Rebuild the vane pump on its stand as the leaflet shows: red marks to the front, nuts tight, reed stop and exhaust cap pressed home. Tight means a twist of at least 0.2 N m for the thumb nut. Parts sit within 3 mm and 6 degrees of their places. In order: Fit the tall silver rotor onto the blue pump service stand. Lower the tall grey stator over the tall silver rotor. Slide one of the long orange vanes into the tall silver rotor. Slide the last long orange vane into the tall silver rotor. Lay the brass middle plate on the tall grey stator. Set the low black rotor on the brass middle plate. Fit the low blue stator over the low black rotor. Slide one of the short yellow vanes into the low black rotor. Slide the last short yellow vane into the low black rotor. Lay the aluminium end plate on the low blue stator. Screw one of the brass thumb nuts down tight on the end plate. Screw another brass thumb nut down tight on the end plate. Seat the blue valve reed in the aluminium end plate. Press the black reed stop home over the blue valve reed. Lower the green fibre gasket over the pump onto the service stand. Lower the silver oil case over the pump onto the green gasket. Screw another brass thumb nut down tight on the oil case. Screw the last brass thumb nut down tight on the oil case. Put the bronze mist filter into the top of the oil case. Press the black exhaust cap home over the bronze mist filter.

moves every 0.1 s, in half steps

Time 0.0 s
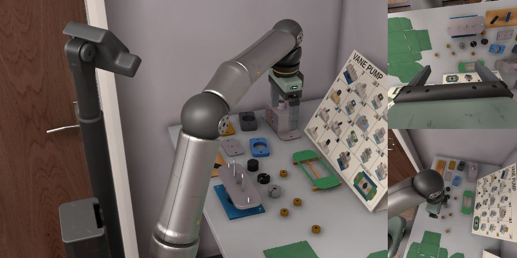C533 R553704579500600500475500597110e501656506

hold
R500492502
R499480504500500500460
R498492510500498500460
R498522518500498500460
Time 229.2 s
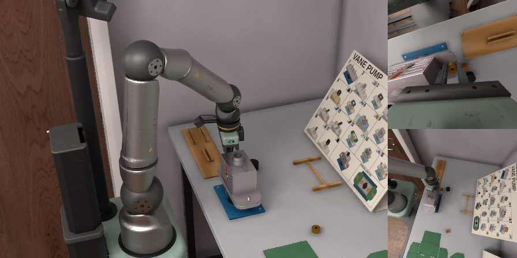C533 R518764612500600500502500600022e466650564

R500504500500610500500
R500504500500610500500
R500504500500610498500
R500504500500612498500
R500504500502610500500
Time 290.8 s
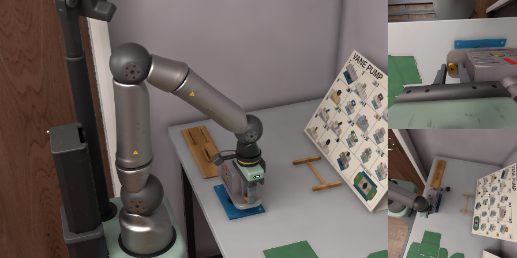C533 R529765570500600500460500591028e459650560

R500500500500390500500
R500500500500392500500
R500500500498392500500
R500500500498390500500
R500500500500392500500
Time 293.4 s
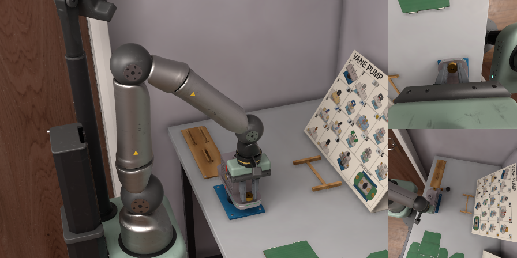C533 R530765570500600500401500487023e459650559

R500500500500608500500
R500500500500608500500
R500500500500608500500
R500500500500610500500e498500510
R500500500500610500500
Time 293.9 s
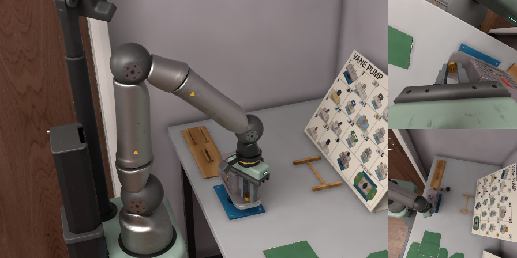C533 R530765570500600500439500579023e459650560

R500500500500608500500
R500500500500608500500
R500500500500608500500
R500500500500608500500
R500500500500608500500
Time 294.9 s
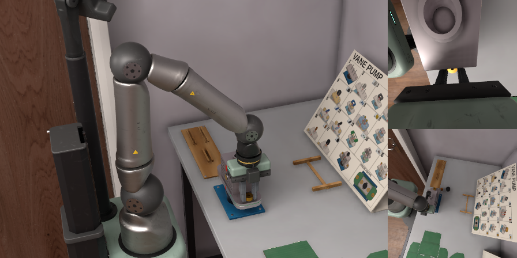C533 R530765570500600500599500515022e459650561

R500500500500610500500
R500500500500608500500
R500500500500608498500
R500500500500610498500
R500500500500584500500
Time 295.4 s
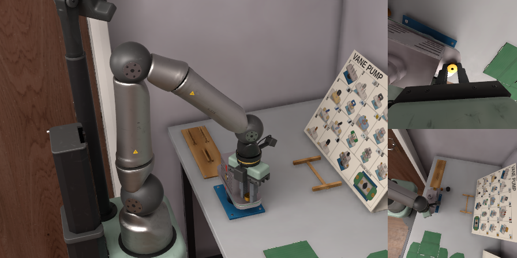C533 R529765570500600500565500424022e459650561

R500500500500540500500
hold
hold
R500500500500500500510
R500500500500500500506
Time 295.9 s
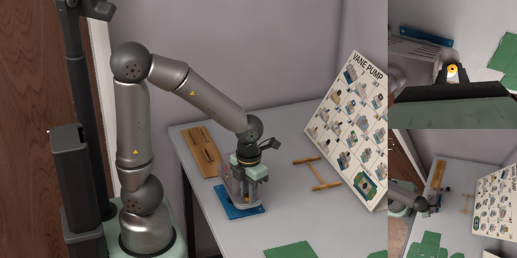C533 R529765570500600500557500418033e459650561

hold
hold
R500500500500492500500
R500500500500452500500
R500500500500412500500
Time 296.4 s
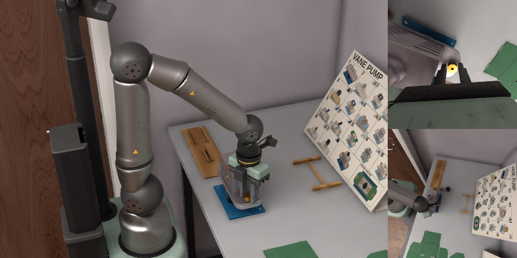C533 R529765570500600500575500434028e459650561

R500500500500394500500
R500500500500392500500
R500500500500392500500
R500500500500392500500
R500500500500392500500
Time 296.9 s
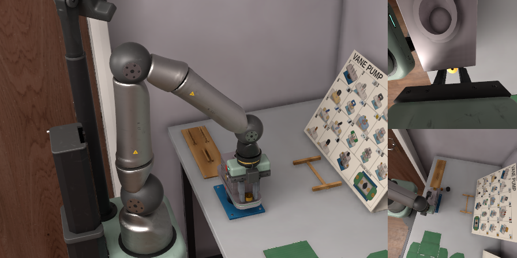C533 R530765570500600500595500531028e459650561

R500500500500392500500
R500500500500392500500
R500500500500392500500
R500500500498390500500
R500500500498392500500
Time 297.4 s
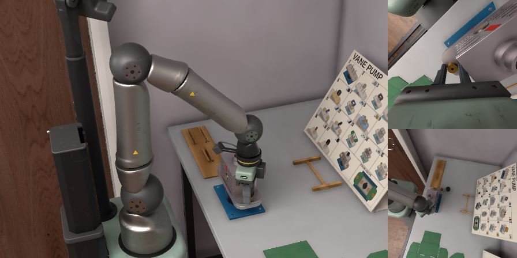C533 R530765570501600500521500598028e459650560

R500500500500392500500
R500500500500390500500
R500500500500390500500
R500500500498392500500
R500500500498392500500
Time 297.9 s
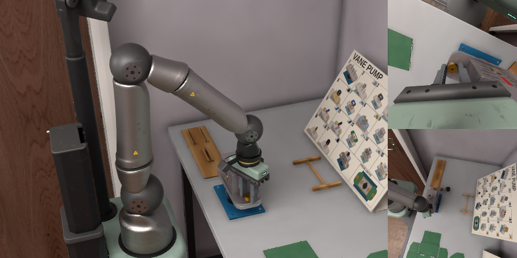C533 R530765570501600500426500567028e459650559

R500498500500392500500
R500498500500392500500
R500500500498390500500
R500500500498390500500
R500500500500392500500
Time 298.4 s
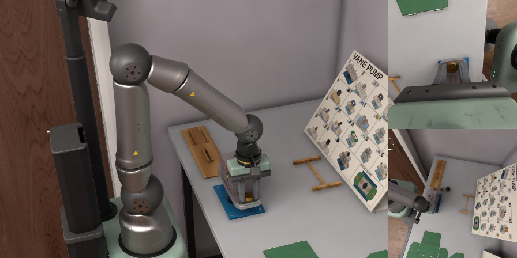C533 R530765570500600500405500470028e459650559

R500500500500392500500
R500500500500392500500
R500500500500392500500
R500500500498398500500
R500500500498436500500
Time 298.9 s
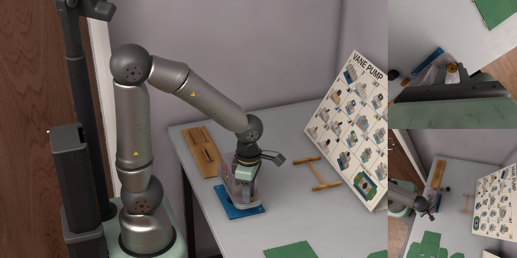C533 R529765570500600500472500404028e459650558

hold
hold
hold
R500500500502500500472
hold
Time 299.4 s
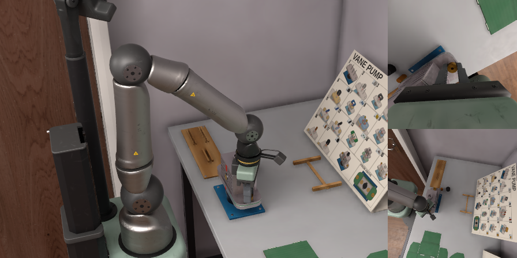C533 R529765570500600500475500403023e459650558

R500500500500500500500
hold
R500500500500526500500
R500500500500570500500
R500500500500598500500
R500500500500606500500e500498510
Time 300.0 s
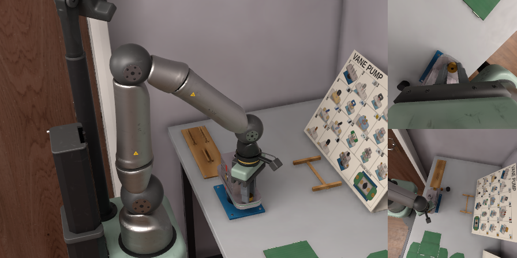C533 R529765570500600500435500424023e459650558

R500500500500608500500
R500500500500610500500
R500500500500610500500
R500500500500610500500
R500500500500608500500
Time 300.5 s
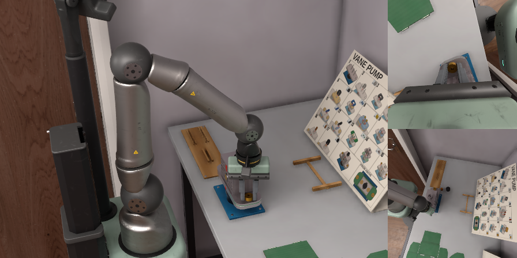C533 R530765570500600500402500518022e459650560

R500500500500608500500
R500500500500608500500
R500500500500608498500
R500500500500610498500
R500500500500610500500
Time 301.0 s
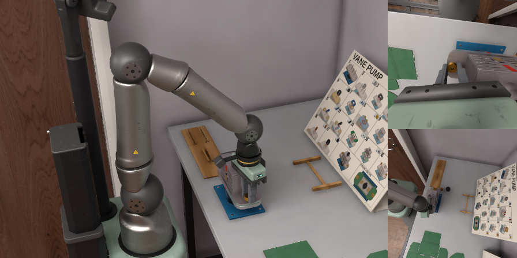C533 R530765570500600500466500594022e459650560

R500500500502608500500
R500500500502608500500
R500500500502608500500
R500500500500608500500
R500500500500610500500
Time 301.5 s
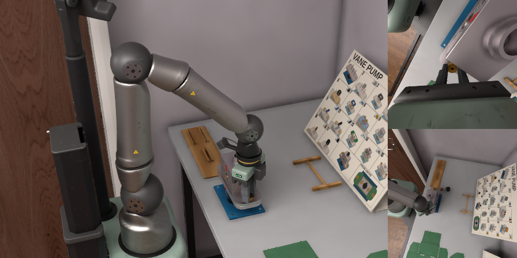C533 R530765570500600500563500578022e459650560

R500500500500612498500
R500500500500612498500
R500500500500612498500
R500500500502612500500
R500500500502612500500
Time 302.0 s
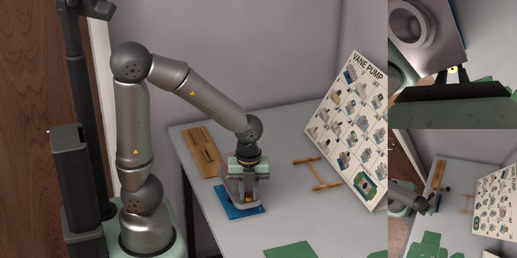C533 R530765570500600500599500485024e459650561

R500500500500610500500
R500500500500610500500
R500500500500588500500
R500500500500542500500
hold
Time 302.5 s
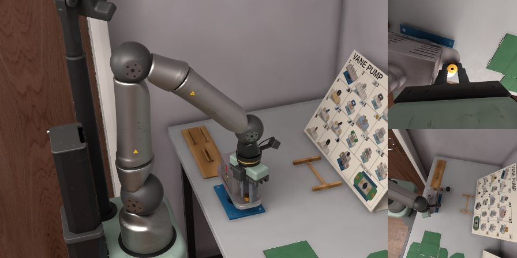C533 R530765570500600500558500418023e459650561

R500500500500502500500
hold
hold
R500500500500500500510
R500500500500500500505
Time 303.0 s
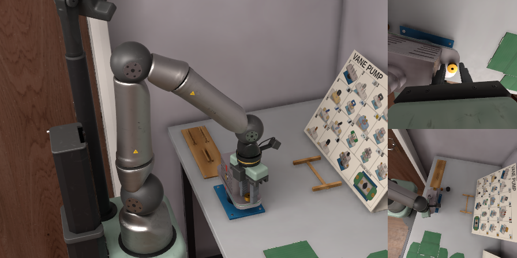C533 R530765570500600500557500418033e459650561

hold
hold
R500490500
R500470500e471502518
R498444500e454502525
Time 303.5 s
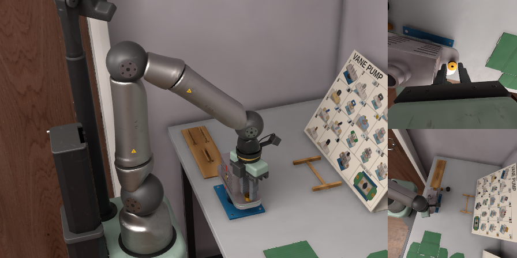C533 R530760570500600500557500418028e456650563

R498420500
R500412502500498500500
R501418506
R499428512500496500500
R498438518500492500500
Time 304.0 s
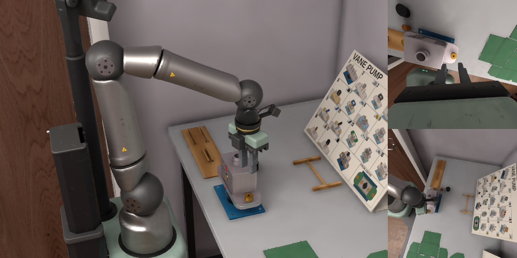C533 R529738572501600500559500419028e443651568

R498452528500488502500
R497464540500486502500
R497476551500484500500
R495488558500484500500
R498502567500480500500
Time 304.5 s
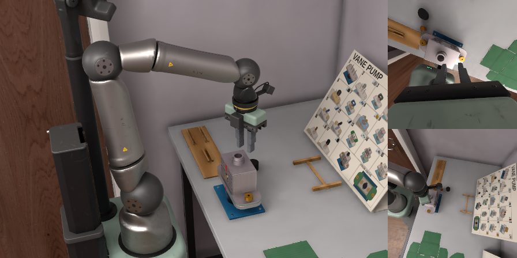C533 R528731585500600500570499429028e441652568

R496516575500476500500
R494526583502474500506
R495532587502474500500
R496540583500474500500
R496546575500474500500
